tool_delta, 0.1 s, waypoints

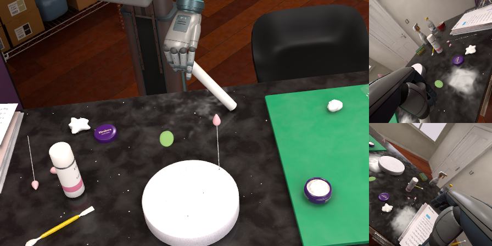R -487 626 1029, 0 100 0, 10 0 -99, 93, tips 15 -10 122, 21 103 119, 4 105 123, -13 105 119, -28 101 98. L -86 802 1005, 0 100 0, 40 0 92, 0, tips 16 -41 120, 20 -53 120, 4 -47 122, -12 -55 119, -28 -88 105. Camera 1834, -6 70 71, 100 9 0

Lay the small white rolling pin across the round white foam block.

R500500500 L513492516500500498500t500498499i500502499m500501499r500499500l500500500
